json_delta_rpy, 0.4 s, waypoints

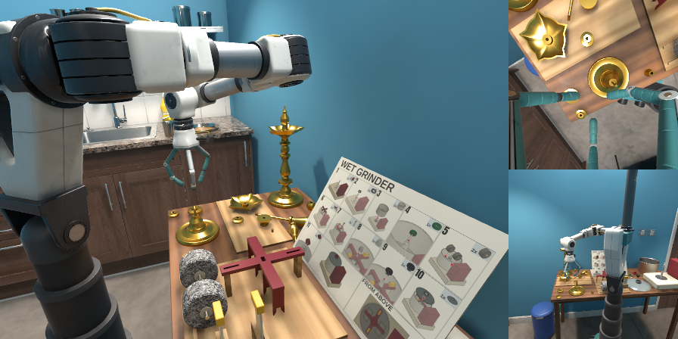R 414 -56 141, -1 0 -100, -94 35 1, 56, tips 0 -35 180, 30 17 181, -30 18 181. Base. Camera -297 -559 509, 87 34 -35, 34 -94 -5

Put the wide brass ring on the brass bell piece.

{"arm": {"position": {"x": 10.4, "y": 7.5, "z": 6.2}, "rotation": {"roll": 0.2, "pitch": -0.2, "yaw": -0.1}, "grip": 0.33, "thumb": {"thumb_x": 0.0, "thumb_y": -0.2, "thumb_z": -0.1}, "index": {"index_x": -0.1, "index_y": 0.1, "index_z": -0.3}, "middle": {"middle_x": 0.5, "middle_y": -0.3, "middle_z": -0.2}}, "base": {"forward": 0.3, "left": 0.2, "turn_left": 0.0}}
